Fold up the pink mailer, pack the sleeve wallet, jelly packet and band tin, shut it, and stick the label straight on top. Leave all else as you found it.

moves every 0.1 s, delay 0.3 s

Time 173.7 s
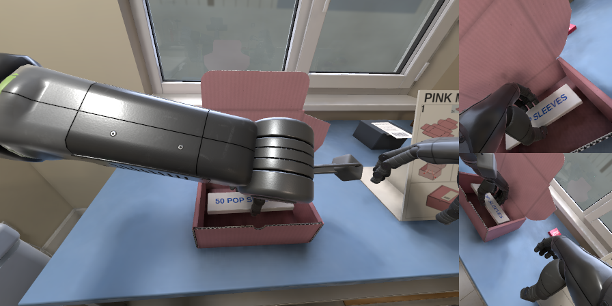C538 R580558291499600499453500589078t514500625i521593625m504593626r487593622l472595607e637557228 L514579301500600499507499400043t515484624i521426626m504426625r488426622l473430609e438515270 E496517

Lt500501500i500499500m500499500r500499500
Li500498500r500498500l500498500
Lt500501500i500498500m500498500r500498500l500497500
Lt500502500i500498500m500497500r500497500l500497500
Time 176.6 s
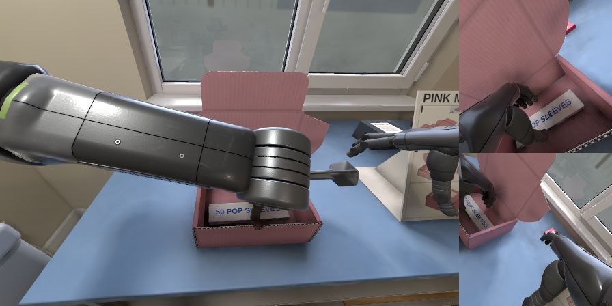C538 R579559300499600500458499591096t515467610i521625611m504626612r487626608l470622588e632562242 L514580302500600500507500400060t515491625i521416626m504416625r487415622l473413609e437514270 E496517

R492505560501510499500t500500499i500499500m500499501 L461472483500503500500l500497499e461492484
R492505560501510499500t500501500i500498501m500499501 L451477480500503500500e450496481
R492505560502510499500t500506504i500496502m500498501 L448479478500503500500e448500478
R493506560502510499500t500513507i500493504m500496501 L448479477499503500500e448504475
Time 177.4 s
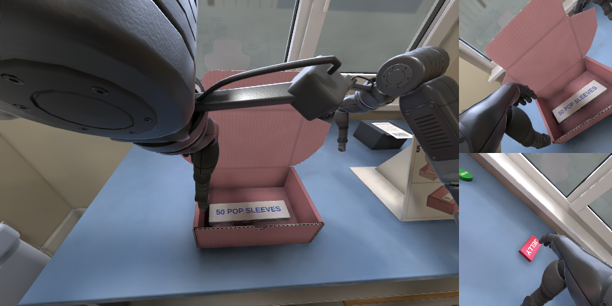C538 R573565353499600499487501599096t515477617i521617616m504620616r487623611l472617593e607562274 L489551290500600501501501400078t515500625i521407626m504407625r487406622l473405607e410506253 E496517

R497501527m500501500 L449491490499503501500
Ri500501500 L444493493499503500500
R501498500502501500500 L441494495499503500500
R501499499501501500500 L441495495500503500500e466531461
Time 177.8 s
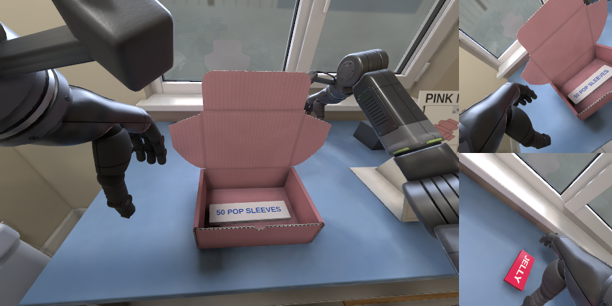C538 R570568376500600499500501600096t515472614i521621614m504622615r487623611l472617592e589554284 L469545284500600501496501400078t515500625i521407626m504407625r487406622l473405607e392514243 E496517

L441496496500503501500
L446496496500503501500
L467497498
L489498499500501500500
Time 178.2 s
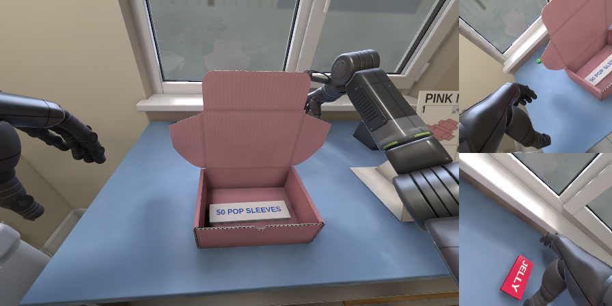C538 R570568378500600500501500600096t515472614i521622614m504622615r487623611l472617592e587553285 L445542281500600500492500400078t515500625i521407626m504407625r487406622l473405607e376526229 E496517

hold
hold
hold
hold
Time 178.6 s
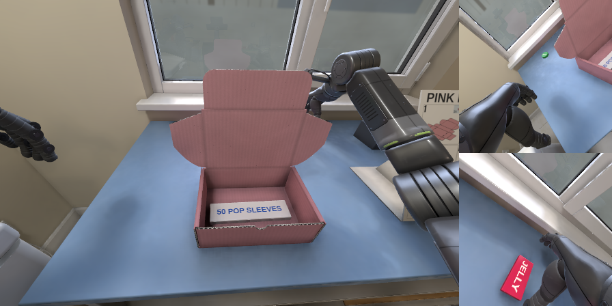C538 R570567378500600500501500600096t515471614i521622614m504622615r487623611l472617592e587553285 L430541280500600500489500401078t515500625i521407626m504407625r487406622l473405607e370534220 E496517

hold
L502499499
hold
hold
hold
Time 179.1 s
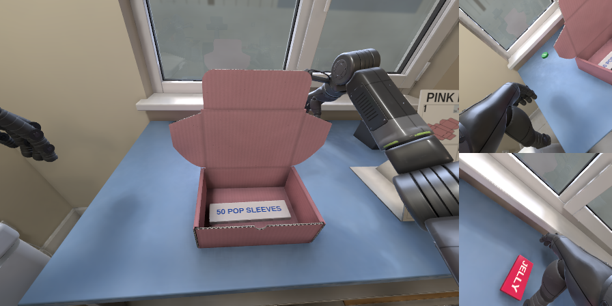C538 R570567378500600500501500600096t515471614i521622614m504622615r487623611l472617592e587553285 L430541280500600500489500401078t515500625i521407626m504407625r487406622l473405607e370534220 E496517

R501517499t500503502i500497502m500497502r500498502l500499501
R501534499500501500500i500498501m500499500r500494505l500497503
R502541499t500502501i500498502m500498502r500499501
R501532499t500503502i500496503m500496503r500496503l500496503e508518495
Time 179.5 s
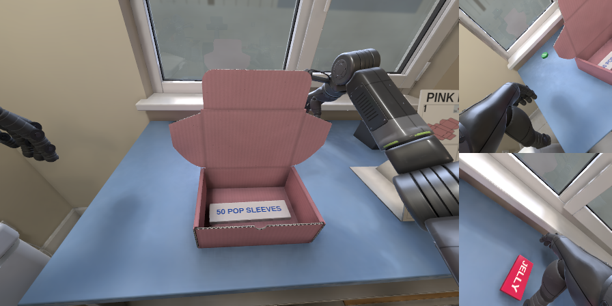C538 R570568378500600500501500600096t515472614i521622614m504622615r487623611l472617592e587553285 L431541280500600500489500401078t515500625i521407626m504407625r487406622l473405607e370534220 E496517

R501526498t500503502i500495503r500496503
R501520498t500504502i500495503m500495503
R500513499t500503502m500497502
Rt500503502i500501500m500501500
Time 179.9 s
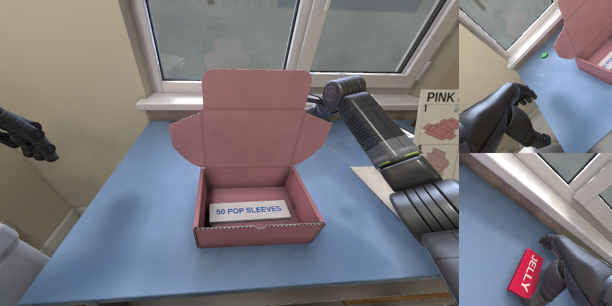C538 R571583378501600500502500600096t515475616i521618617m504618618r487618615l472612596e590562283 L431541280500600500489500401078t515500625i521407626m504407625r487406622l473405607e370534220 E496517

Rt500504501i500498501m500499500
Rt500499499m500498501r500497502l500497503
Rt500503501i500495503m500495503r500494503l500494504
Rt500502502m500496503r500494503l500495504
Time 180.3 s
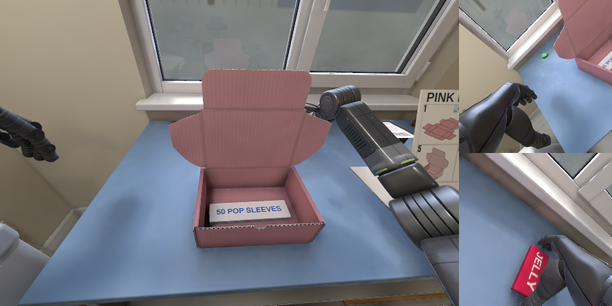C538 R571588378500600500502500600096t515479619i521615619m504616620r487615617l472612597e592565283 L431541280500600500489500401078t515500625i521407626m504407625r487406622l473405607e370534220 E496517

Ri500496503m500496503r500494503l500496503
Rt500503502i500495503m500495503r500495502l500496502
Rt500505503i500493503m500495502r500495501l500495503
Rt500505502i500493502m500494501r500495500l500498501
